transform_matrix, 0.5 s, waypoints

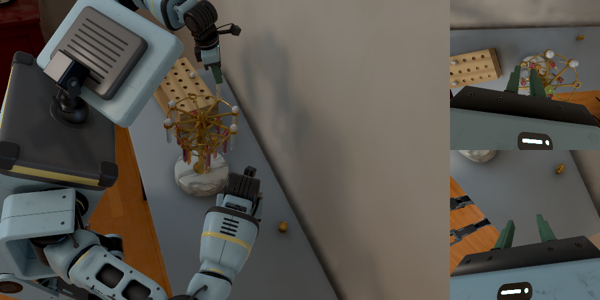R 479 -173 221, 6 25 -97, 97 -26 0, 45. L 501 254 356, 26 -4 -96, -13 -99 1, 20. Base. Camera 282 -807 1220, 16 65 -74, 98 -18 5
right matrix: 0.250 0.966 0.062 0.479 0.934 -0.257 0.249 -0.173 0.257 -0.005 -0.966 0.221; gripper: 0.045
left matrix: 0.957 -0.126 0.263 0.501 -0.120 -0.992 -0.038 0.254 0.265 0.005 -0.964 0.356; gripper: 0.020
base: 0.000 0.000 0.000

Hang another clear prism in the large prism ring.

right matrix: 0.248 0.967 0.061 0.479 0.933 -0.256 0.252 -0.174 0.259 -0.006 -0.966 0.221
left matrix: 0.956 -0.127 0.263 0.500 -0.121 -0.992 -0.039 0.254 0.266 0.005 -0.964 0.290; gripper: 0.033
